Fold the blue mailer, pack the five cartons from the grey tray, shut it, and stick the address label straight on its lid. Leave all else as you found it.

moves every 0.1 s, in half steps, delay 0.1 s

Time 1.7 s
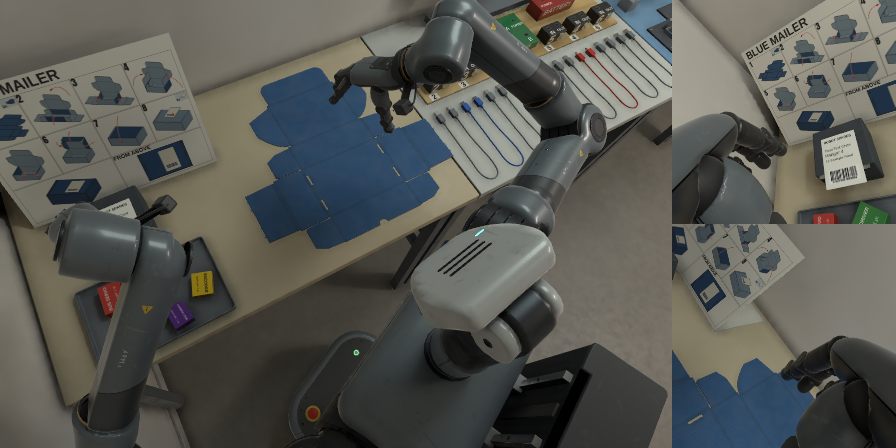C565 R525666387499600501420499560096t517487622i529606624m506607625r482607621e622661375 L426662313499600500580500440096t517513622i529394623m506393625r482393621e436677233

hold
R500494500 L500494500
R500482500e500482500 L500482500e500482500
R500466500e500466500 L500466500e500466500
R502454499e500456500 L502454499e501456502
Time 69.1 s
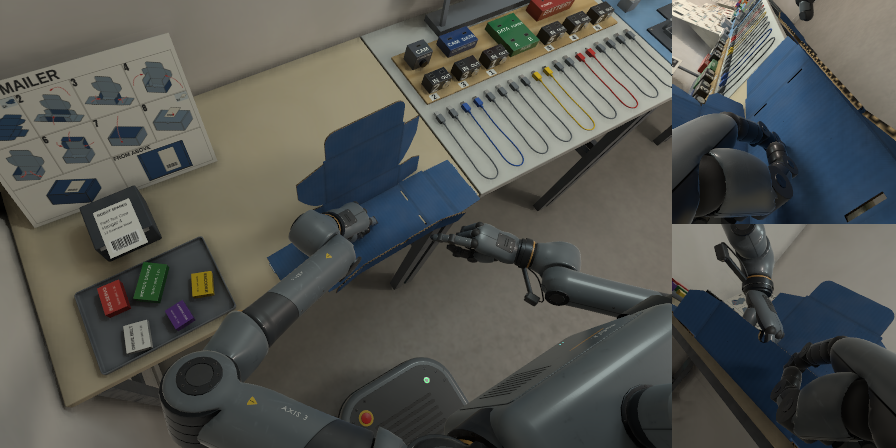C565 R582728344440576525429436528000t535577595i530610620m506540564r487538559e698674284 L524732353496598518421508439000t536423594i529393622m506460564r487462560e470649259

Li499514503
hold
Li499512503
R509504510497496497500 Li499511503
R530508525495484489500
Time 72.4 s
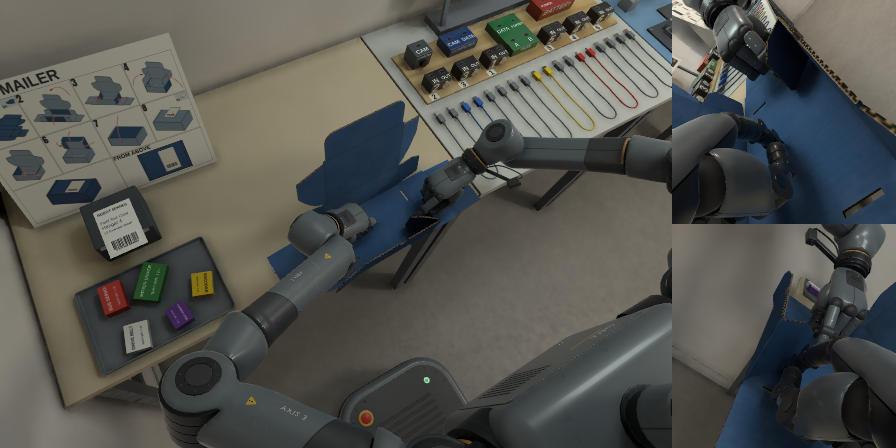C565 R574733369483597484413477457000t535577595i530610621m506540564r487538559e666650351 L523732353496598518421508439000t536423594i529390620m506460564r487462560e470649259

R499502496
Ri500500499
hold
Ri500499500
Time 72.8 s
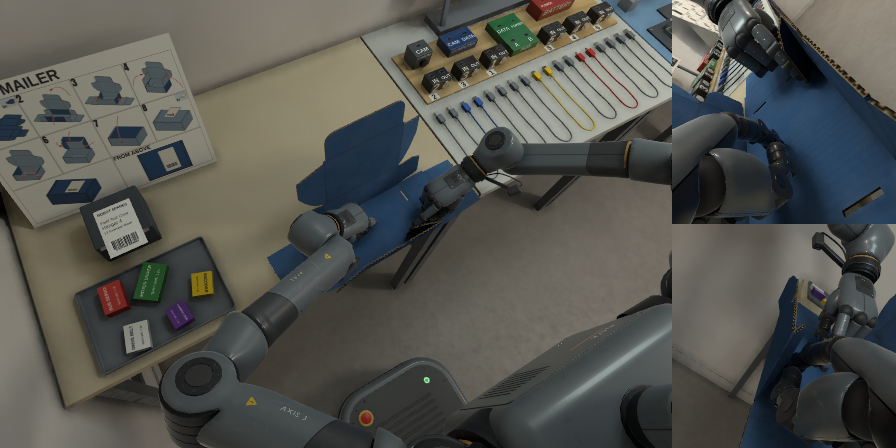C565 R573733365483597484412477457000t535577595i530611620m506540564r487538559e667650350 L523732353496598518421508439000t536423594i530390621m506460564r487462560e470649259

hold
hold
Ri500499501
hold
Ri500499501
Ri500500501
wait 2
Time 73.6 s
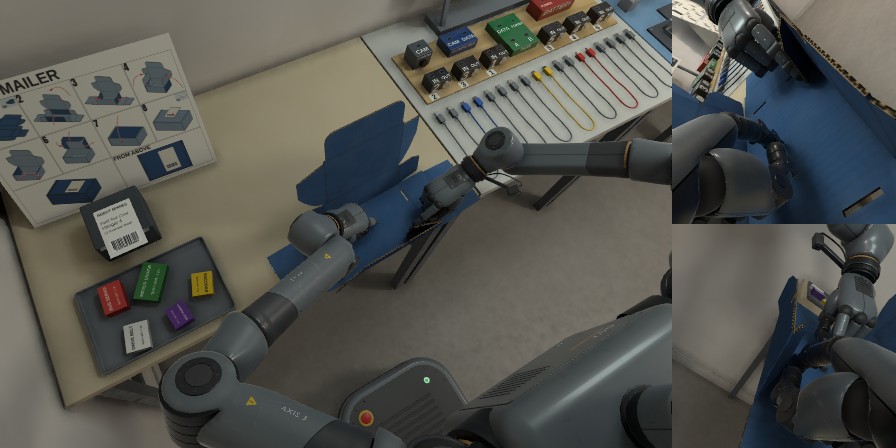C565 R573733366483597484412477457000t535577595i529610621m506540564r487538559e667650350 L523732353496598518421508439000t536423594i530390621m506460564r487462560e470649259

hold
hold
Ri500499499
hold
Ri500501499
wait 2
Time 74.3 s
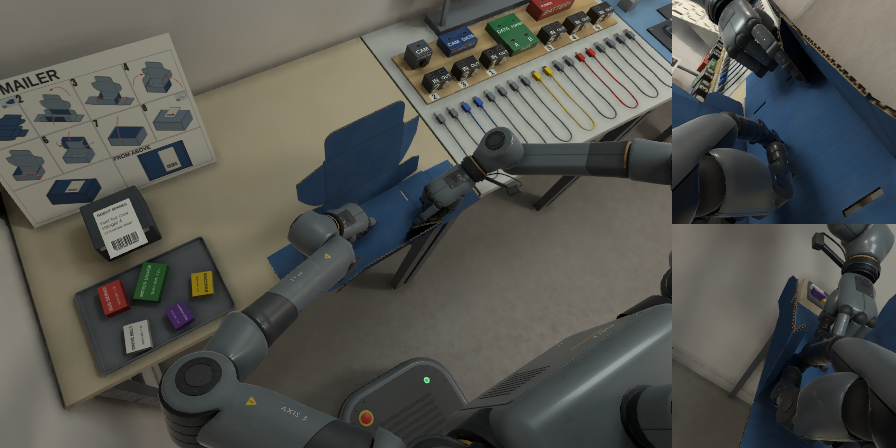C565 R573733366483597484412477457000t535577595i529609620m506540564r487538559e667650350 L523732353496598518421508439000t536423594i530390621m506460564r487462560e470649259

hold
Ri500501500
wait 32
R504502530
R511500557501500502500
R524496560503506503500
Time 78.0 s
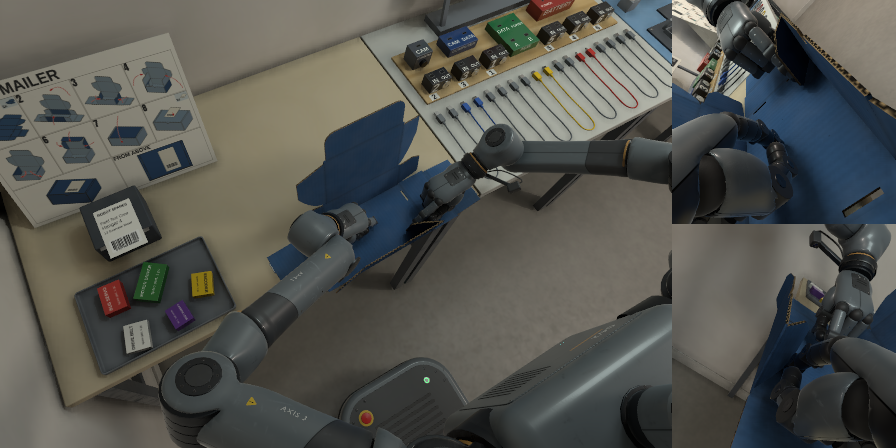C565 R574733369482597484413477457000t535577595i530610620m506540564r487538559e667650351 L523732353496598518421508439000t536423594i530390621m506460564r487462560e470649259

R538496548505514503500
R552498532507522502500
R555498519504522501500
R536500509502514501500
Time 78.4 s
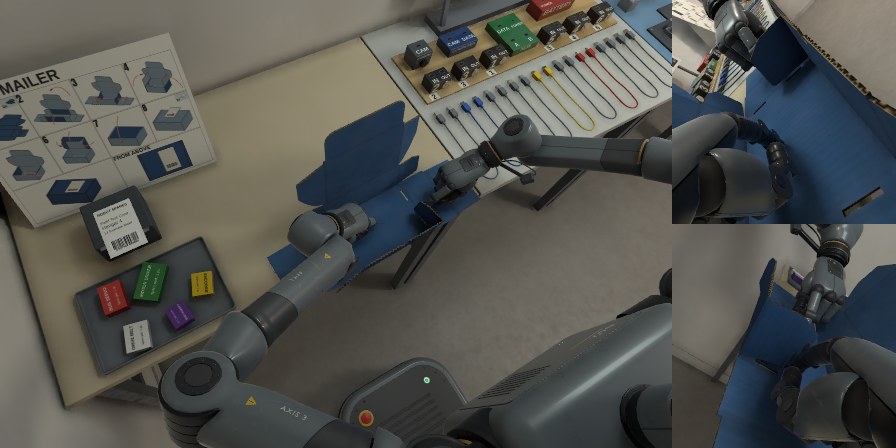C565 R583732378479597490409477467000t535577595i530610620m506540564r487538559e671649348 L523732353496598518421508439000t536423594i530390621m506460564r487462560e470649259

R512502505500506500500
hold
hold
R494492541496492493500
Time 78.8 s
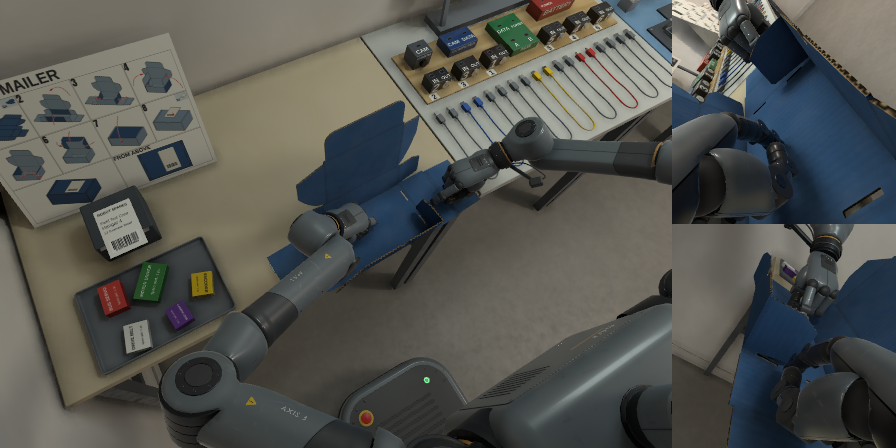C565 R586731378478597492407477471000t535577595i530610620m506540564r487538559e676647346 L523732353496598518421508439000t536423594i530390621m506460564r487462560e470649259

R492482579491486484500
R495478597490486480500
R503484595492488479500 Li500508502
R506486594495494481500
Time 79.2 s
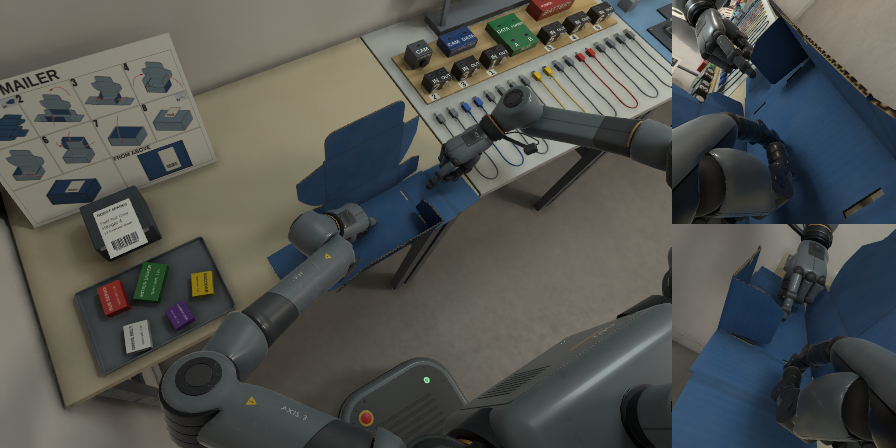C565 R586727393490598485408485464000t535577595i530610620m506540564r487538559e664648352 L523732353496598518421508439000t536423594i530390621m506460564r487462560e470649259

R508488591497498482500
R498488585500504484500
R483490577502508485500 Li499509503
R467502546503508489500
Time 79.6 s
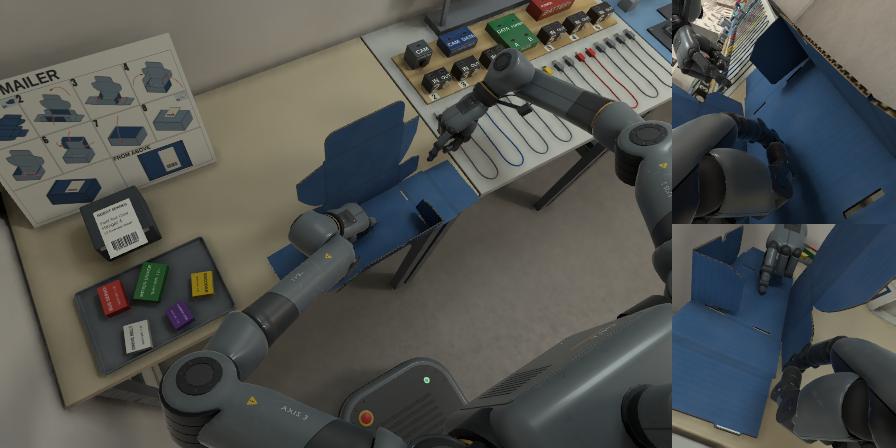C565 R587724411502599483407496465000t535577595i530610620m506540564r487538559e645651358 L523732353496598518421508439000t536423594i530390620m506460564r487462560e470649259

R456520506e463504502
R451532480
R452534474
R477526469
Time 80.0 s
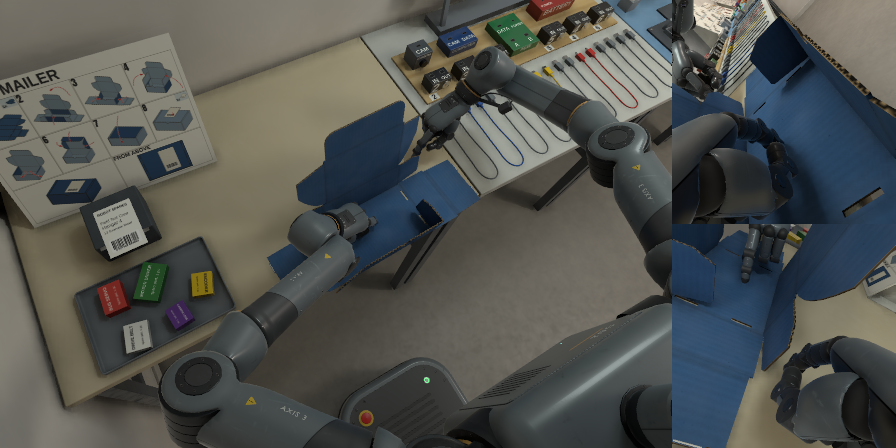C565 R577727411505599484406500467000t535577595i530610620m506540564r487538559e634653358 L523732353496598518421508439000t536423594i530390620m506460564r487462560e470649259

R515514465
R539502459500502506500
R536494447499502513500i500499500 Li499510504
R517492440503502518500
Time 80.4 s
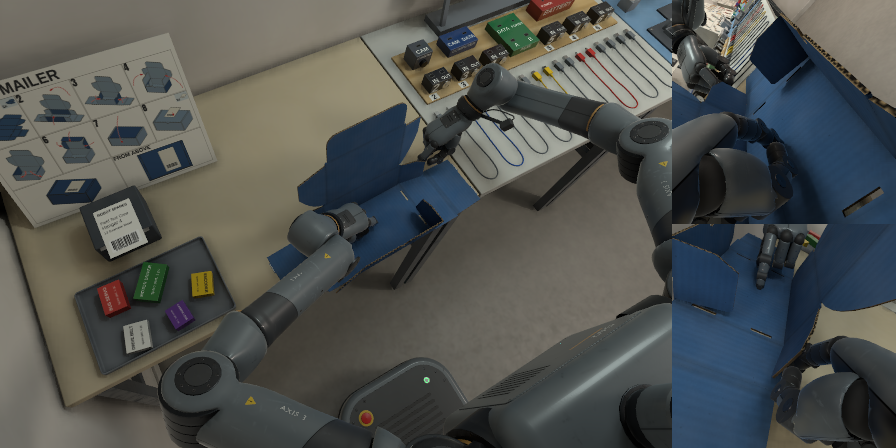C565 R580729402503599485405497468000t535577595i530611620m506540564r487538559e645649358 L523732353496598518421508439000t536423594i530390620m506460564r487462560e470649259

R496494437509500525500
R478500442513500525500
R466508449513500525500i500501500
R452514461513498524500 Li499508503
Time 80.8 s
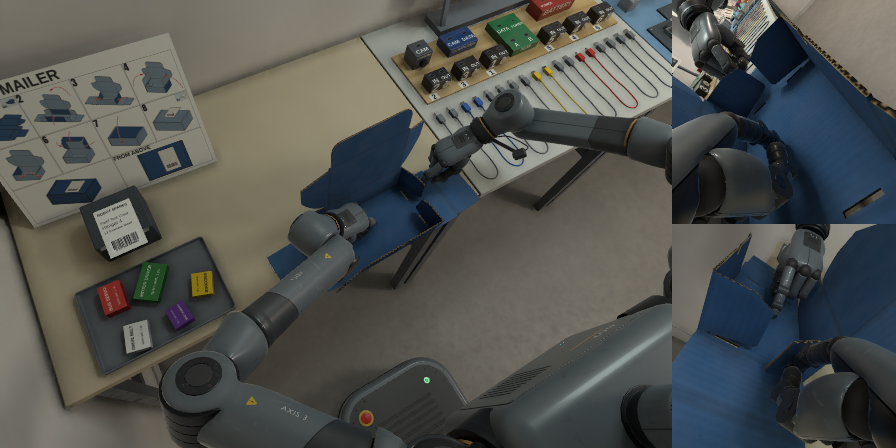C565 R578728389486599493407484468000t535577595i529608621m506540564r487538559e663646353 L523732353496598518421508439000t536423594i529391621m506460564r487462560e470649259

R442516476516498521500i500502500
R436516492514500515500 Li500507502
R438516508511500510500i500502499
R470510510i500503499
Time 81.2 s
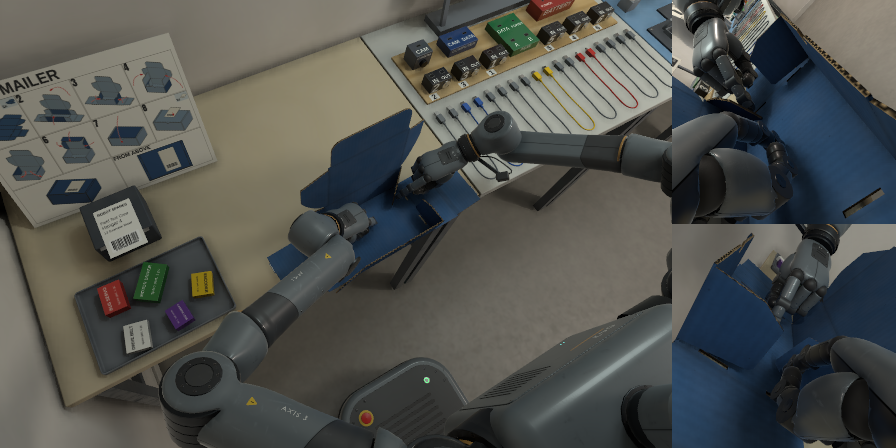C565 R565730384473596503410476465000t535577595i529609621m506540564r487538559e664651351 L523732353496598518421508439000t536423594i529390621m506460564r487462560e470649259

R516500500498500499500
R551492499490500494500 Li499509502
R562490508485500490500i500500499
R556490524483502484500
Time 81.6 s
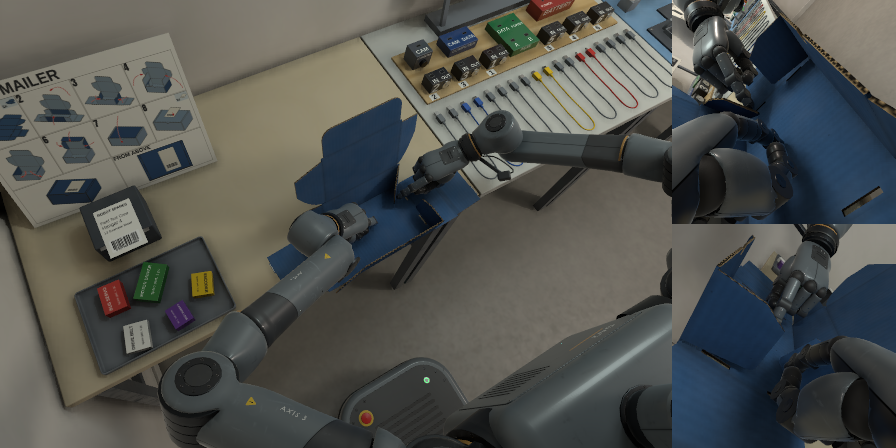C565 R570730384475597500409476465000t535577595i530612620m506540564r487538559e665651351 L523732353496598518421508439000t536423594i530390620m506460564r487462560e470649259

R547492537484500479500i500499500 Li499510503
R532494533489500482500i500499501 Li499510503
R513498519
R504502507497500497500 Li499510504
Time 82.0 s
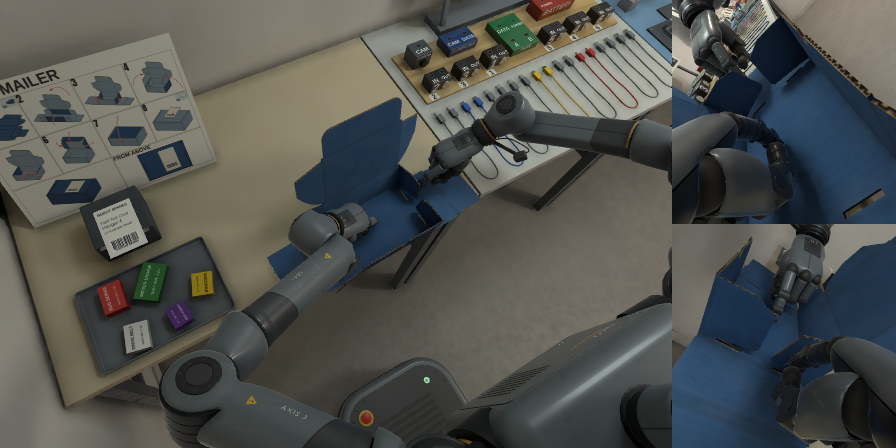C565 R579727389486599492407485468000t535577595i530611620m506540564r487538559e664646352 L523732353496598518421508439000t536423594i529390620m506460564r487462560e470649259

hold
hold
R497498505 Li499508503
R497474505
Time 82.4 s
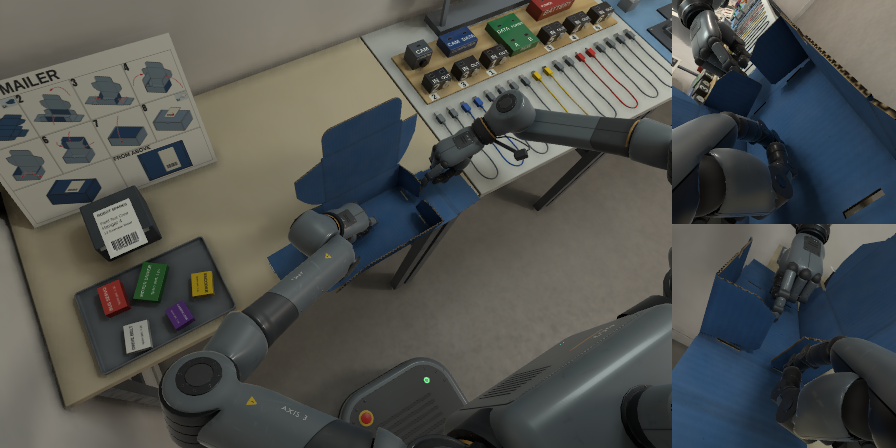C565 R579727389487599491407485468000t535577595i530610621m506540564r487538559e664646353 L523732353496598518421508439000t536423594i529390621m506460564r487462560e470649259

R498450499501502502500
R495440472505508511500
R494446446508516521500
R494454431507520525500
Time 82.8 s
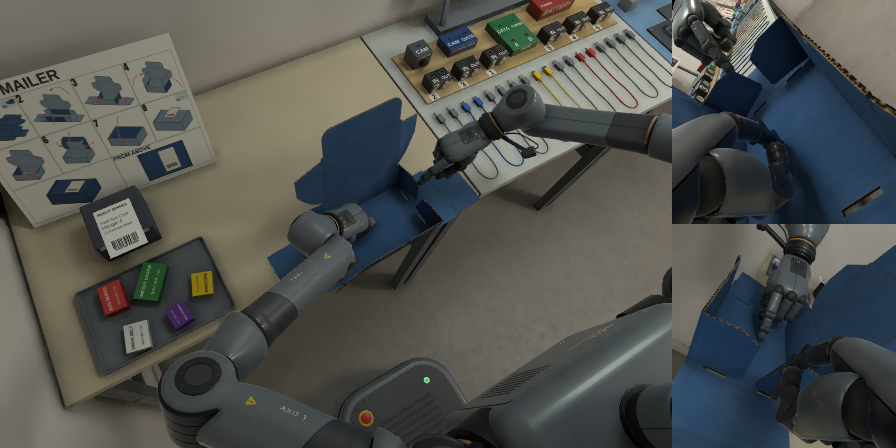C565 R578716385481598495406481471000t535577595i530610621m506540564r487538559e669641351 L523732353496598518421508439000t536423594i530390621m506460564r487462560e470649259

R493462429507522527500
R494472431507522527500
R496484433507520527500
R501498442504518522500e547508450
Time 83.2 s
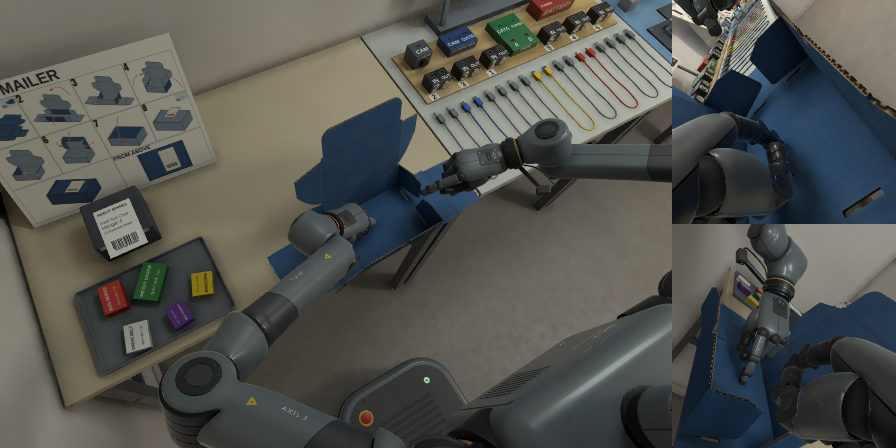C565 R576708369462593505408464484000t535577595i530610621m506540564r487538559e685636339 L523732353496598518421508439000t536423594i530390621m506460564r487462560e470649259

R504508453503514518500
R501510458502512516500
R503516456503514518500
R506522453503516518500
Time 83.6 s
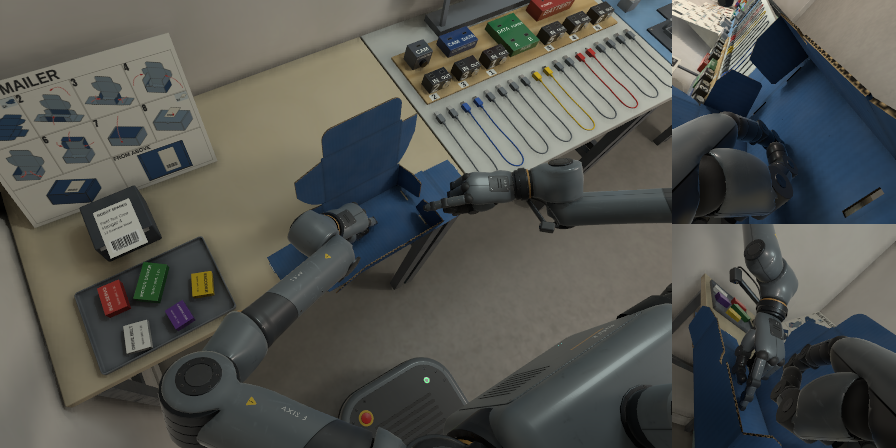C565 R576708358451586512413451493000t535577595i530610621m506540564r487538559e694640328 L523732353496598518421508439000t536423594i530390621m506460564r487462560e470649259

R512530453503518518500
R516544450501520520500 Li499509502
R517560446500524523500
R520574449496526522500
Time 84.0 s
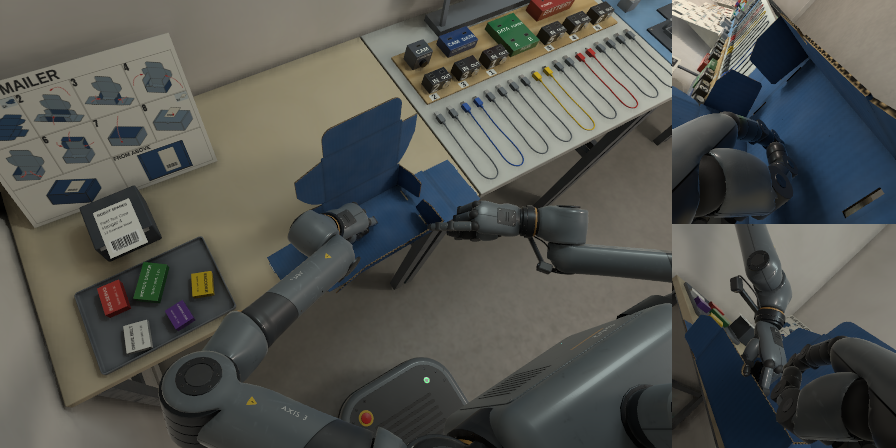C565 R579715347441578521421439504000t535577595i530610621m506540564r487538559e701661306 L523732353496598518421508439000t536423594i530390620m506460564r487462560e470649259

R520580459493526519500
R513566488486524510500 Li499510503
R507540517480522501500 Li499509503
R496510532483510492500
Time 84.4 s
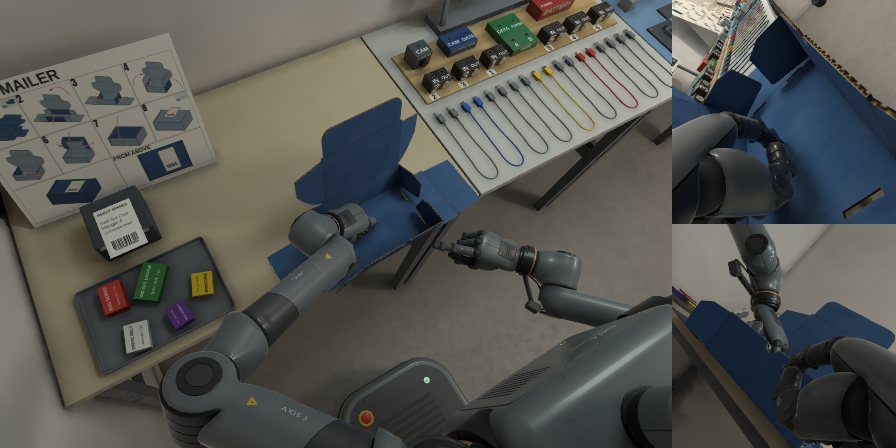C565 R583729341437573527431432523000t535577595i530610621m506540564r487538559e697677279 L523732353496598518421508439000t536423594i530390620m506460564r487462560e470649259

R489486536490498484500
R484478540490494480500 Li499511504
R486482539492494479500 Li499511504
R490490525494496487500
